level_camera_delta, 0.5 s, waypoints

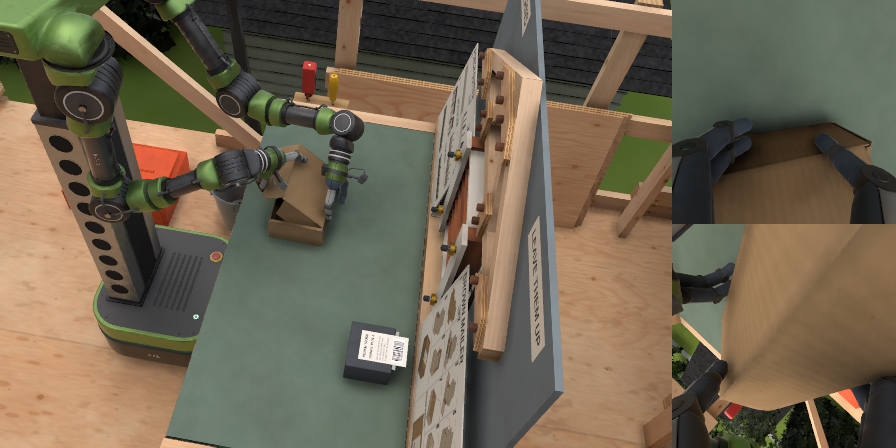R -59 1324 1151, 30 87 40, -76 47 -45, 116, tips 0 -69 144, 12 66 145, -12 62 147. L 83 1393 1100, -1 97 -24, -32 -23 -92, 69, tips 0 44 146, 12 -43 147, -12 -43 147. Base. Camera 1472, 5 80 60, 100 -6 0

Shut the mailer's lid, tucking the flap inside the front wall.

R521514502474498507487t500511503i500492502m500495501 L497501501500502500501t500501500i500500500m500500500 B500500499
